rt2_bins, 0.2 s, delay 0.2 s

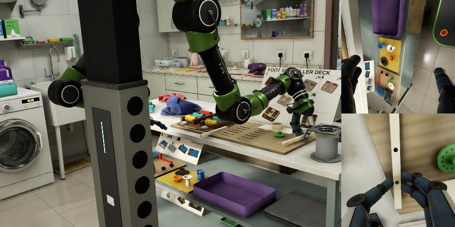R 563 -324 39, 0 0 -100, 16 99 0, 11, tips 0 -16 146, 12 13 146, -12 11 148. L 200 220 7, 53 0 -85, -85 0 -53, 126, tips 0 75 145, 12 -74 147, -12 -74 147. Base. Camera -764 -1074 509, 62 75 -24, 76 -65 -7

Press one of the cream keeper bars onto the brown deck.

0 134 163 132 132 128 145 255 128 133 124 128 124 125 128 123 124 128 128 128 128 128 128 0 128 128 128 128 128 128 128 128 128 128 128 128
